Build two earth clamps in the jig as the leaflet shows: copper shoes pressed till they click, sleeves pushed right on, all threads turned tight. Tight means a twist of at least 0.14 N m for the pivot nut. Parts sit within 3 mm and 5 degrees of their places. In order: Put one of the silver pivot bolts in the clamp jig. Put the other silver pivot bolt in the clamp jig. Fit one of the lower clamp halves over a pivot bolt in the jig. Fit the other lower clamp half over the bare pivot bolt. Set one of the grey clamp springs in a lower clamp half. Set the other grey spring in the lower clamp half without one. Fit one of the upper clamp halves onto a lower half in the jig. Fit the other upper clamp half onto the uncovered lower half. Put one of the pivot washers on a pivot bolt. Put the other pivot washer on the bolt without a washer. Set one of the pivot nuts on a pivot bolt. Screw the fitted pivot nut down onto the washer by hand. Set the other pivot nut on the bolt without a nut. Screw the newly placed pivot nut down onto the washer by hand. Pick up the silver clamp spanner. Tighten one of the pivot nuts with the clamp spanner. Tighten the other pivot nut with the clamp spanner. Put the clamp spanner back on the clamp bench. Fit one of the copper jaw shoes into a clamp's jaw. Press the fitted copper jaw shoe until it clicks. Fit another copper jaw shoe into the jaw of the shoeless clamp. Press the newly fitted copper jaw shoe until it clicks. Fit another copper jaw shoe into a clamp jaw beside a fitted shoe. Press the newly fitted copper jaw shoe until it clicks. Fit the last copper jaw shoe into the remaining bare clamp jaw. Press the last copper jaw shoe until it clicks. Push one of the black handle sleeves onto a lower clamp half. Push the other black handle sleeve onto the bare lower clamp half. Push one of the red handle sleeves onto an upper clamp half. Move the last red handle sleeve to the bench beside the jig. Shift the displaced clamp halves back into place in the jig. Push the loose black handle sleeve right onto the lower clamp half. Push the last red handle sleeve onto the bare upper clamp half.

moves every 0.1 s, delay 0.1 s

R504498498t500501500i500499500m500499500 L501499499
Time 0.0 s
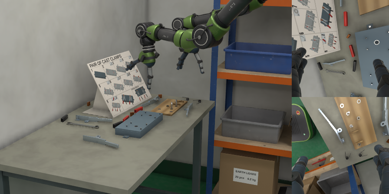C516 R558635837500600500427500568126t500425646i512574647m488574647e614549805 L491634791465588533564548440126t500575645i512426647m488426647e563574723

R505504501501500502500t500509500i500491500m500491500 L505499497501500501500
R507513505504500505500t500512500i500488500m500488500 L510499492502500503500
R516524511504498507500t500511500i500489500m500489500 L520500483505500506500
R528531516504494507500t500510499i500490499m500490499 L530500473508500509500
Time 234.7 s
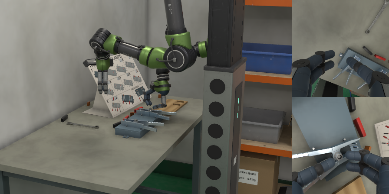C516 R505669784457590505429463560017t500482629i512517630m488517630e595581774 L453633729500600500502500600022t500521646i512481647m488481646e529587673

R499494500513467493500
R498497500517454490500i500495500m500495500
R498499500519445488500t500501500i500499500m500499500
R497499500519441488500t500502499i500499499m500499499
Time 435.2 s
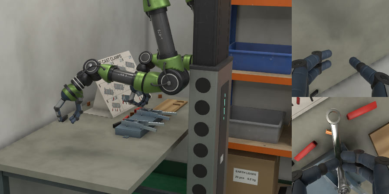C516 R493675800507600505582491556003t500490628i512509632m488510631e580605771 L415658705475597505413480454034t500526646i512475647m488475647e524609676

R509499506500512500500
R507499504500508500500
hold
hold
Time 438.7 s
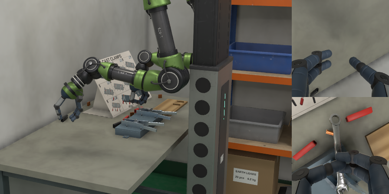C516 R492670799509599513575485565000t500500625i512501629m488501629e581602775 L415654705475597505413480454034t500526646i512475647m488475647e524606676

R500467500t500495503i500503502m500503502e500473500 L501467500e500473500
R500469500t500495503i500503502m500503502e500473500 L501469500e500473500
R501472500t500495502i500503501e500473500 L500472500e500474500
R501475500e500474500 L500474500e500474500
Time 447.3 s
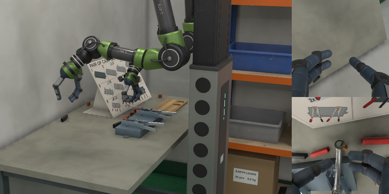C516 R479671808498598482549517586028t500477629i512522630m488522631e551590782 L415634705475597505413480455034t500526646i512475647m488475647e524586676

R491500506500489503500
hold
R500500500500498501500
hold
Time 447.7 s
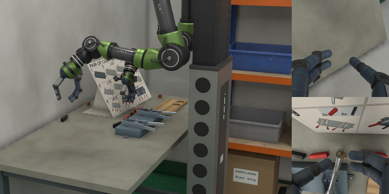C516 R476671810497598482540518590028t500477629i512522630m488522630e548590785 L415634705475597505413480455034t500526646i512475647m488475647e524586676

hold
hold
R500502500501500500500
R500506499502500499500
R500510498
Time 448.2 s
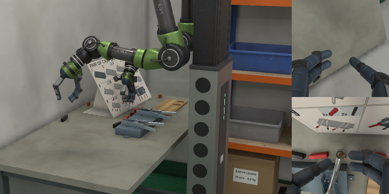C516 R476673810497598483539517590028t500477629i512522630m488522630e548590785 L415635705475597505413480455034t500526646i512475647m488475647e524586676

R500512497
R500512497
R500511498
R501509498
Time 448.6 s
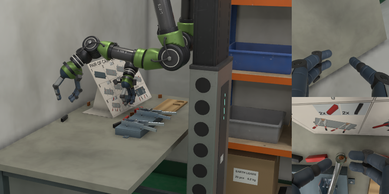C516 R476677809497599483539516590028t500477629i512522630m488522630e547590786 L415634705475597505413480455034t500526646i512475647m488475647e524586676

R501506498
hold
hold
hold
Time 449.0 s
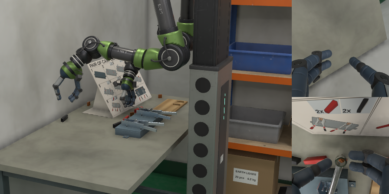C516 R476678809497599483539516590028t500477629i512522630m488522630e546590786 L415634705475597505413480455034t500526646i512475647m488475647e524586676

R501500500t500504500i500495500m500495500
hold
Rt500504500i500495500m500495500
Rt500504500i500495500m500495500
Rt500504500i500495500m500495500
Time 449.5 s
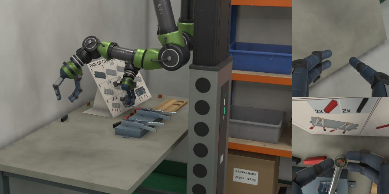C516 R476678809497599483539516590017t500482629i512516630m488516630e546590786 L415634705475597505413480455034t500526646i512475647m488475647e524586676

Rt500504500i500495500m500495500
Rt500499500i500495500m500495500
Ri500495500m500501500
Ri500495500m500501500
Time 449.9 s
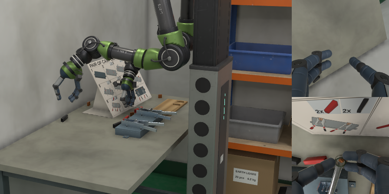C516 R476678809497599483540516590014t500481630i512511631m488513631e546590786 L415635705475597505413480455034t500526646i512475647m488475647e524586676

Ri500495500
Rt500505497i500498498m500496498
Rt500515491i500492494m500489494
Rt500523484i500486490m500483490
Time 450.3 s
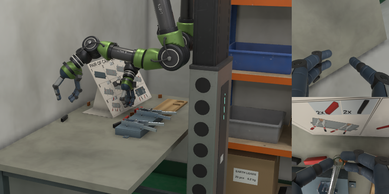C516 R476678809497599483540516590012t500481629i512509630m488511629e546590786 L415635705475597505413480454034t500526646i512475647m488475647e524586676

Rt500523483i500483488m500484490
Rt500521486m500483490
Rt500518489i500483488m500482489
Rm500482488
hold
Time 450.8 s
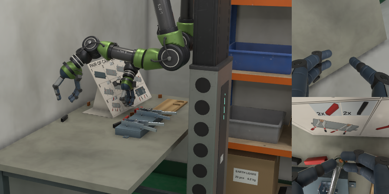C516 R475678809497599483540516590008t500485626i512509630m488512630e546590786 L415635705475597505413480455034t500526646i512475647m488475647e524586676

hold
R503500500501500500500
R504498501503501500500
R505497502505502500500t500517490i500482487
R506495503506503500500
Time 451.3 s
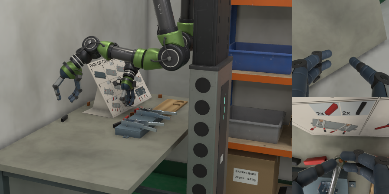C516 R476678809497599486541514590008t500485626i512509631m488512630e548590785 L415635705475597505413480455034t500526646i512475647m488475647e524586676

R506493503507503500500
R505493503507503501500i500482486m500481487
R505494502506503500500
R504496501505502500500
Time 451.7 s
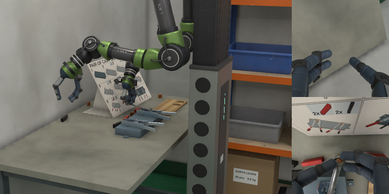C516 R477675811496600494544507589008t500485626i512508631m488511630e552590782 L415634705475597505413480455034t500526646i512475647m488475647e524586676

R502497501
Rt500517492m500481486
R499499502
R497498502t500515492i500483486m500482486
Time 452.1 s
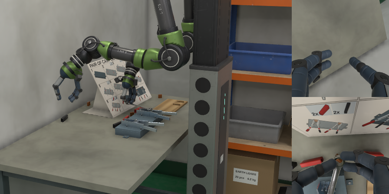C516 R477675811497600496545505589007t500485627i512508630m488511630e552590782 L415635705475597505413480455034t500526646i512475647m488475647e524586676

R495498504t500513494i500486489m500485489
R493497505t500514492
R492495506t500517489m500485488
R491494506t500519487i500496499m500483487
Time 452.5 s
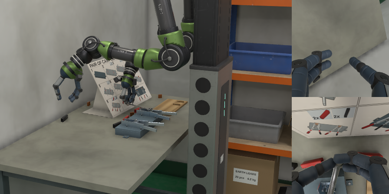C516 R475674813497600496545505589000t500491625i512497621m488500622e551590783 L415634705475597505413480455034t500526646i512475647m488475647e524586676

R494492504t500517487i500495500m500490496
R495491503t500515490i500493501m500493500
R498493501t500498506i500507509m500505509
Rt500498506
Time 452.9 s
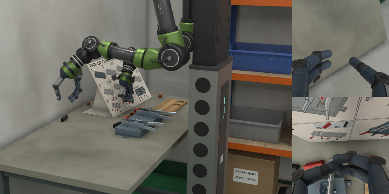C516 R473672814497600496545505589000t500494626i512497624m488499625e550590784 L415635705475597505413480455034t500526646i512475647m488475647e524586676

Rt500500504
Rt500504498i500501501m500498500
R501498500t500503497i500499500m500498499
R501493500t500500499i500500501m500499500
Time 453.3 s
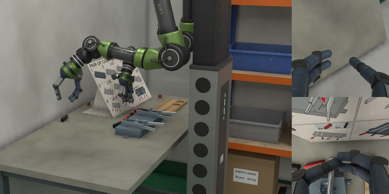C516 R473671814497600496545505589000t500494628i512502629m488502630e550590784 L415634705475597505413480455034t500526646i512475647m488475647e524586676

R501486500i500500501
R501477500
R501472499t500501499
R501474499
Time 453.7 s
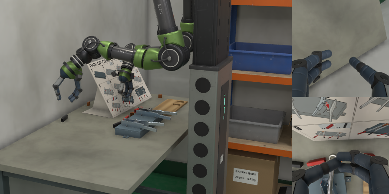C516 R473665814497600497545505589000t500493629i512502630m488502630e551590783 L415634705475597505413480455034t500526646i512475647m488475647e524586676

R501481499
hold
hold
hold
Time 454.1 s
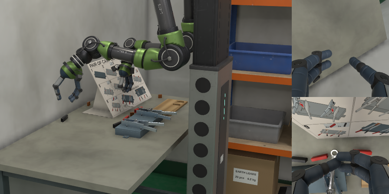C516 R473660814497600496545505589000t500493629i512502630m488503630e552590782 L415634705475597505413480455034t500526646i512475647m488475647e524586676

hold
Rt500500501i500502501m500501501
Rt500489510i500511509m500509507
Rt500464520i500538520m500533520
Rt500445517i500554519m500554518
Rt500445506i500557507m500554509
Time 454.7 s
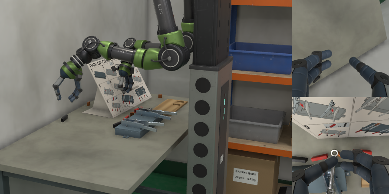C516 R473660814497600496545505589033t500472645i512524645m488521645e552590782 L415634705475597505413480455034t500526646i512475647m488475647e524586676

Ri500538498m500536500
Ri500521495m500519496
Rt500494498m500513497
hold
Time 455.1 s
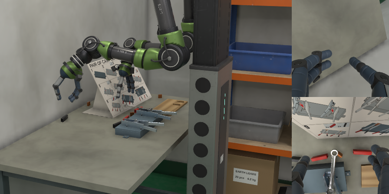C516 R473660814497600496545505589125t500427646i512571647m488567648e552590782 L415634705475597505413480455034t500526646i512475647m488475647e524586676

Rt500506500i500494500m500496499
R501501498499499500500t500512500i500488500m500489500
R502502497499498500500t500512500i500488500m500489500
R502503496499498499500t500511499i500490499m500490499
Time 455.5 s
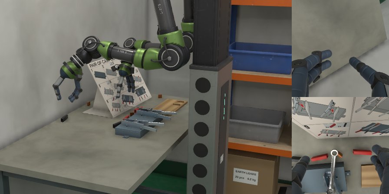C516 R473660813497600496545505589112t500434646i512564647m488564647e552590782 L415634705475597505413480455034t500526646i512475647m488475647e524586676

R502503496499498499500t500511499i500489499m500490499
R502504496498497499500t500511500i500489500m500490500
R502504496t500512500i500488500m500488500
R502504496498497500500t500513500i500487500m500488500
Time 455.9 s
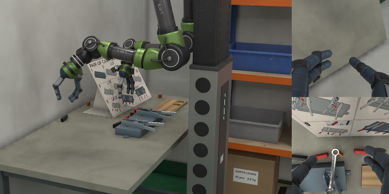C516 R474662812498600494542506591087t500448645i512551646m488552647e551590783 L415634705475597505413480455034t500526646i512475647m488475647e524586676

R502503495t500512500i500488500m500489500
R502503495498498500500t500512500i500488500m500488500
R503504495498498499500t500512500i500488500m500488500
R502504496498497499500t500512500i500488500m500488500
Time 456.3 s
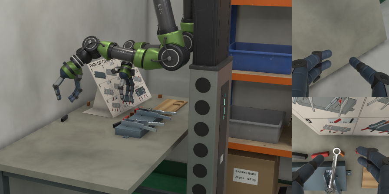C516 R474663810499600492539508592054t500464646i512535647m488536647e551590783 L415634705475597505413480455034t500526646i512475647m488475647e524586676

R502504496t500512500i500488500m500488500
R501503497499498500500t500502500i500498500m500498500
R502503498t500514496i500490497m500489497
R502503499t500503500i500496500m500495500
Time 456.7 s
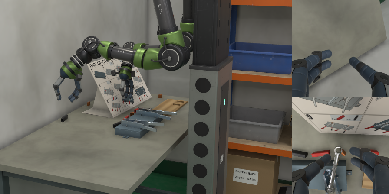C516 R474664809499600491537509592037t500473645i512527647m488528647e550590783 L415635705475597505413480455034t500526646i512475647m488475647e524586676

R502503499499499500500t500512497i500491498m500490498
R501504498t500497501i500502501m500501501
R501504498t500497501i500501501m500501501
R501504499500499500500m500502501
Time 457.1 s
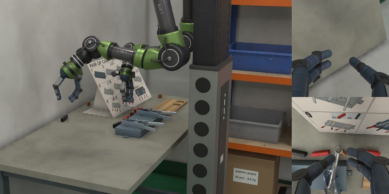C516 R475666809499599489536510593023t500480644i512521645m488521646e550590784 L415634705475597505413480455034t500526646i512475647m488475647e524586676

R501503499
R501503499
R501503498499499500500
R501503498
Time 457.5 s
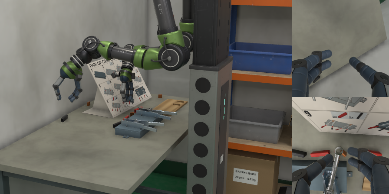C516 R475667809500599489535510593028t500477645i512522646m488522647e550590784 L415634705475597505413480455034t500526646i512475647m488475647e524586676

R501503498
hold
hold
hold
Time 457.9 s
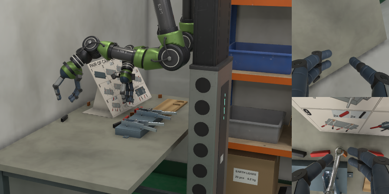C516 R475668808500599489535511593028t500477645i512522646m488522647e549590784 L415634705475597505413480455034t500526646i512475647m488475647e524586676

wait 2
R499503498500498500500
R498507497500497500500
R498510497500497500500
R499511498
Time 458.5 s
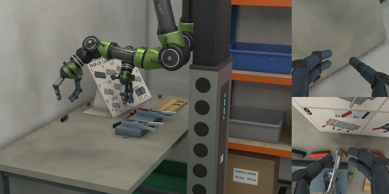C516 R474670808500599489532511594028t500477645i512522646m488522647e548590785 L415634705475597505413480455034t500526646i512475647m488475647e524586676

R500511498
R501510498
R501508498
R501506499
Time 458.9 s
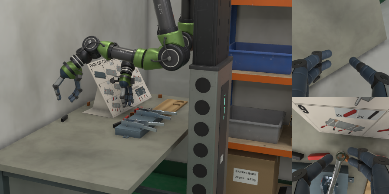C516 R474674807500599488532511594028t500477645i512522646m488522647e547590786 L415635705475597505413480455034t500526646i512475647m488475647e524586676

hold
hold
hold
Rt500503500i500496500m500496500
Rt500504500i500495500m500495500
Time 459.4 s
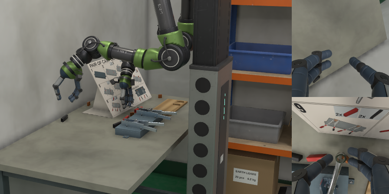C516 R474675807500599489532511594027t500477645i512522647m488522647e547590786 L415635705475597505413480455034t500526646i512475647m488475647e524586676

Rt500504500i500495500m500495500
Rt500504500i500495500m500495500
Rt500504500i500495500m500495500
Rt500504500i500495500m500495500
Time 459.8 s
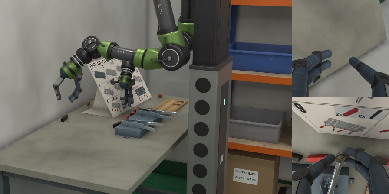C516 R474675807500599489532511594016t500482645i512516647m488516647e547590786 L415634705475597505413480455034t500526646i512475647m488475647e524586676

Rt500504500i500495500m500495500
Rt500499500i500495500m500500499
Rt500501500i500499500m500499500
Rt500515494i500490496m500488496
Rt500528485i500481490m500479490
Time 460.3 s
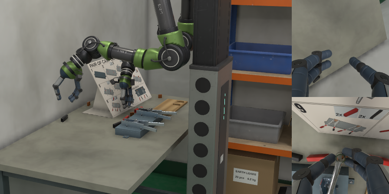C516 R474675807500599489532511594012t500484645i512512647m488513647e547590786 L415635705475597505413480455034t500526646i512475647m488475647e524586676

Ri500480490m500479490
Rt500526485i500480490m500477489
Rt500528483i500478488m500474487
Rt500531481i500475486m500472485
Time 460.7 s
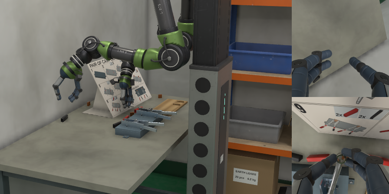C516 R474675807500599489532511594008t500486644i512510646m488513646e547590786 L415635705475597505413480455034t500526646i512475647m488475647e524586676

Rt500532480i500474486m500470484
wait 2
R501498500501499500500
R500497500502499500500
R500496500503500500500
R499496500504500500500
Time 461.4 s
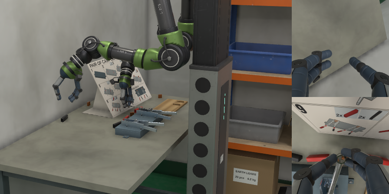C516 R474674807501600491532508594008t500487644i512510645m488513646e548590785 L415635705475597505413480455034t500526646i512475647m488475647e524586676

R498496501
R497497501
R498498502501500501500
hold
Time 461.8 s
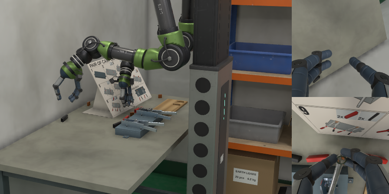C516 R473673807501600494532506595006t500487644i512508645m488513647e548590785 L415634705475597505413480455034t500526646i512475647m488475647e524586676

R499499501i500478488m500469483
Rt500525485i500494497m500464480
hold
hold
R500500502
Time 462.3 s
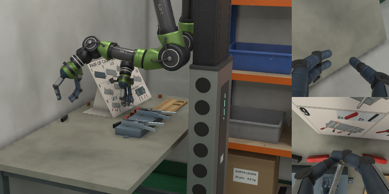C516 R473673807501600494532505595000t500490642i512492638m488517647e548590785 L415634705475597505413480455034t500526646i512475647m488475647e524586676

hold
R500500503500501500500
R501499503500502500500
R501499503
R501499503500502501500m500464479
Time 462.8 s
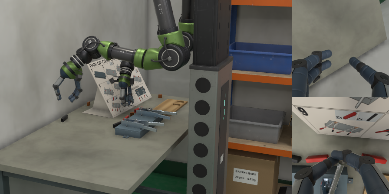C516 R474673808501600494533505594000t500490642i512492638m488517647e548590785 L415634705475597505413480454034t500526646i512475647m488475647e524586676

R501500503500502501500
R501500503500502501500
R501500503500502501500
R501499503499502501500
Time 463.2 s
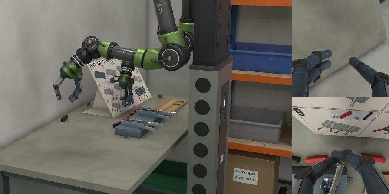C516 R474673808501600494535505593000t500490642i512492638m488516647e549590785 L415634705475597505413480454034t500526646i512475647m488475647e524586676

Rt500525486m500463479
hold
hold
R500500501501500499500
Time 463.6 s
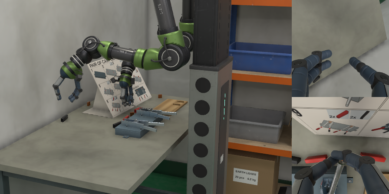C516 R474673809500600494537506593000t500490643i512492638m488516647e549590785 L415634705475597505413480455034t500526646i512475647m488475647e524586676

R499500501502500498500
R499500500504499497500
R498500499505499497500
R498500499506498496500
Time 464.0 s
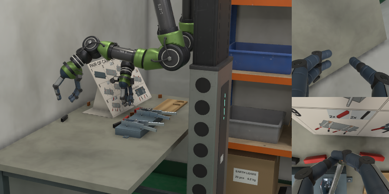C516 R474673808504600497536501593000t500490643i512492638m488516647e549590785 L415634705475597505413480455034t500526646i512475647m488475647e524586676

R497499499506499496500t500524486i500495496m500463477
R498499499506499496500
R498499499505499496500
R499500499504499497500
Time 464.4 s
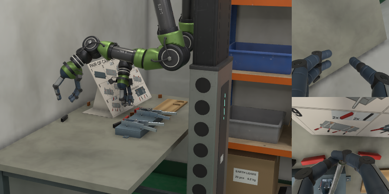C516 R474673808510599505534492594000t500490642i512492637m488516647e548590786 L415634705475597505413480455034t500526646i512475647m488475647e524586676

hold
hold
hold
Rt500524488m500462477
R499499500501500499500
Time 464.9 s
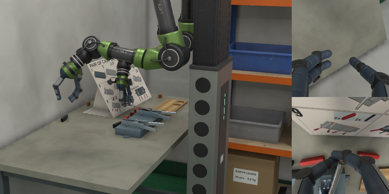C516 R474674808511599506534491594000t500490642i512492637m488516647e548590786 L415634705475597505413480455034t500526646i512475647m488475647e524586676

R498500501502500498500
R498500501
R498500501502500499500
R498500501
